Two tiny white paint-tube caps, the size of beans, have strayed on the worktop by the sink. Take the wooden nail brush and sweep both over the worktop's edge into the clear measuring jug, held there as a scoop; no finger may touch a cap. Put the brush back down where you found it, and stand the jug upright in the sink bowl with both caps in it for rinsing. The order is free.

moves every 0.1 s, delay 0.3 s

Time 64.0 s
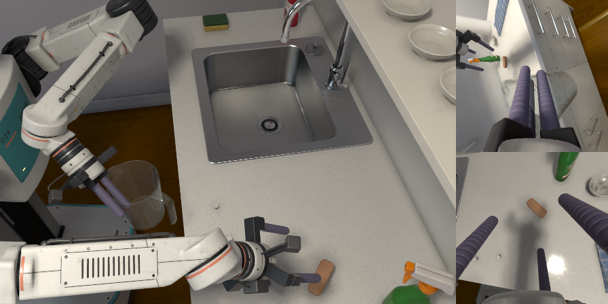C553 R529699330563574523569459440116e391636306 L436702360560564452429570504015e433653482

R527513501483506502500 L501553495501504500500e509535493
R526514501483506503500 L501553495501503500500e508538492
R525516501483506503500 L502552495500503500500e506535494
R520519501484505502500 L502548495500503500500e504532495
R514517500486505501500 L501539496500503500500
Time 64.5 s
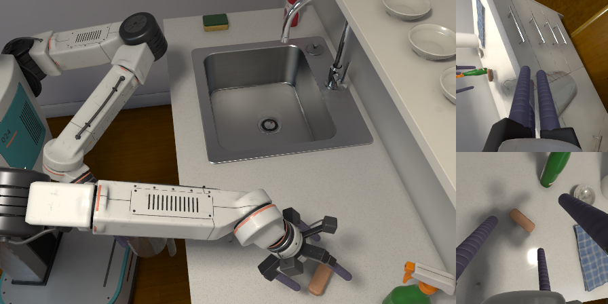C553 R546707330560580492566446448116e411636333 L434731355554564446429570512015e438670477

R506511499490504500500 L500526497
R500506499495502500500 L499514499
hold
hold
hold
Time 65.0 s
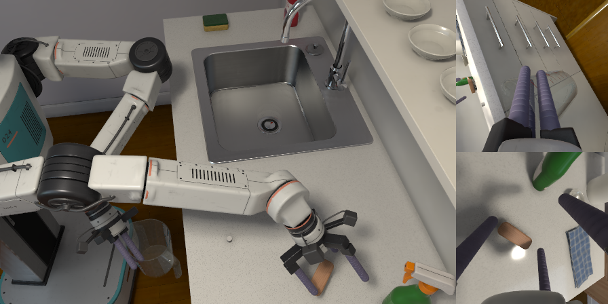C553 R556718331554577467565437458116e424650352 L436756352551564443430569515015e440685474

L500499501500500499500
hold
hold
hold
hold
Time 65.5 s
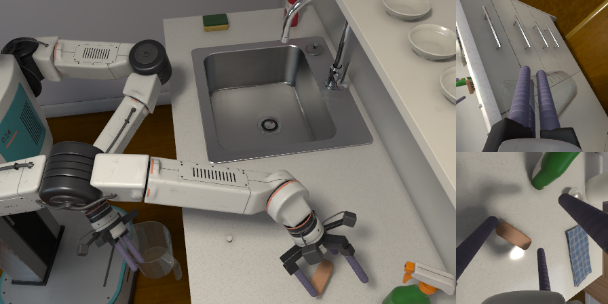C553 R556719330554577466565436458116e424650352 L436757352552564443430570515015e440686473

R497498502
R496498502
hold
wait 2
R499502501 L504498501
R499506501 L509498502
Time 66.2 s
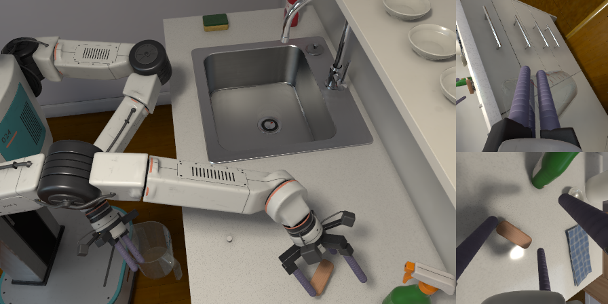C553 R556718331554577466565436458116e424649353 L436757352552564443430570515015e440686473

R499510502 L513499503
R499512502 L516499504
R499513501e505511498 L518499504
R499512501e505511498 L517498503
R499510501e505511500 L513498503
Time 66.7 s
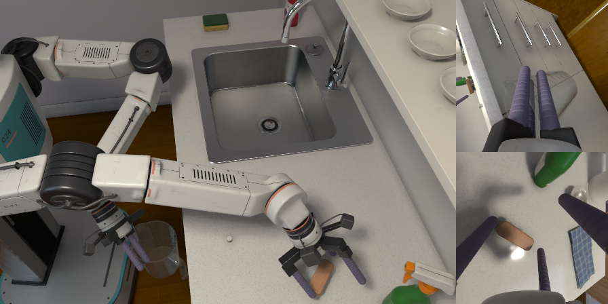C553 R556723331554577466565436458116e425651353 L442757353552564443430570515015e440687476

R499508502e504511501 L509498503
R499504502e503510500 L505498502
R498500501
hold
R498497501499500500468
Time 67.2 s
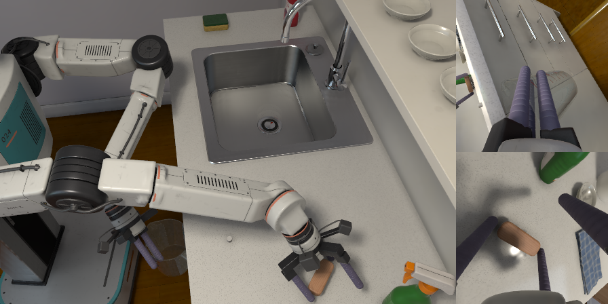C553 R556729331554577466565436458116e426653353 L448757353552564443430570515015e441687480

hold
hold
hold
hold
hold
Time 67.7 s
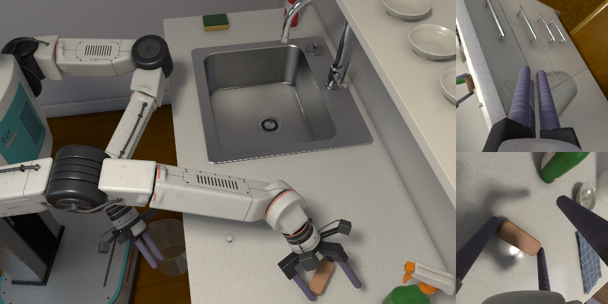C553 R556729331554577465565436459104e426654353 L448757353552564443430570515015e441687480

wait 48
R498493501
R498487501
R496482502500499499500
R492480505500498500500
R483483511500496500500
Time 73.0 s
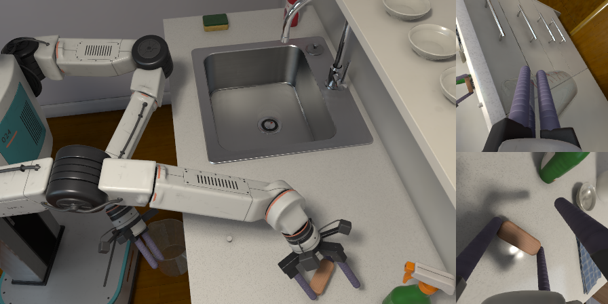C553 R556728331554577465565436459102e426653353 L449757353552564443430570515015e441687480

R474490517500493500500
R469496521500491500500
R467499523500490501500e480472496
R464500525500489501500e478473495
R461500527501489501500e476474498
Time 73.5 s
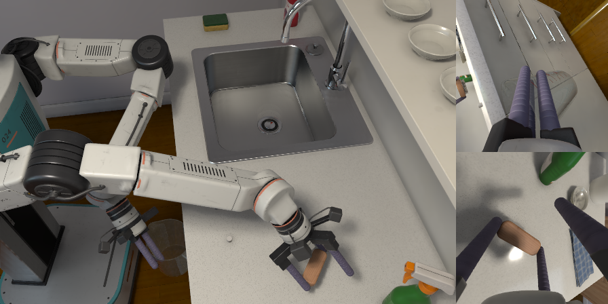C553 R550720335557576469567435463102e419640353 L449757353552564443430570515015e441687480

R459500528501488501500e476476500
R459500528500488501500e476478500
R463500526500489500500e480482499
R468501523500490500500
R476501517500493501500
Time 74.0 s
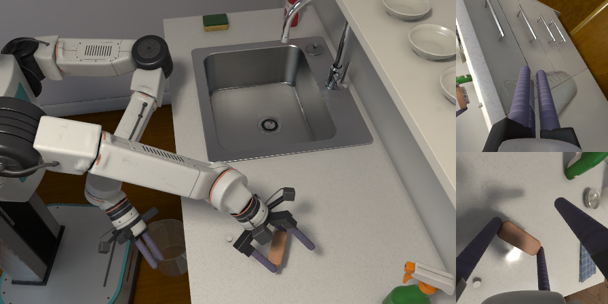C553 R529721349562576482573435478102e404622354 L449757353552564443430570515015e441687480

R485500511500496501500
R492499506
R497499503500499500500
R499499501
hold
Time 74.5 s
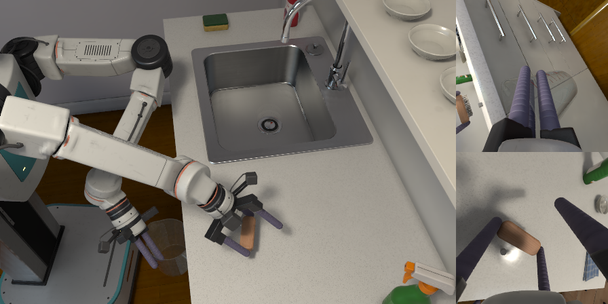C553 R514721359564576491576436490102e394614356 L448757354552564443430570515015e441687480

hold
hold
R499498501
R500498501
hold
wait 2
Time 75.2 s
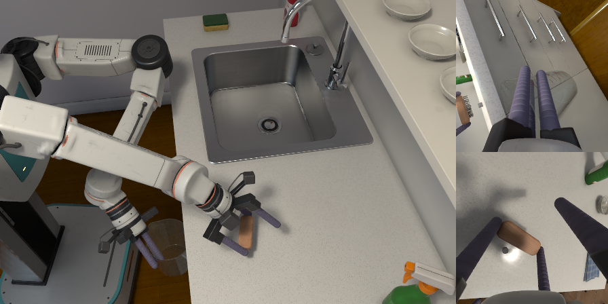C553 R514721359564577492576436490102e393614356 L448757353552564443430570515015e441687480

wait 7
R500505501
R500511501
R496515501
R491515502
R483509503
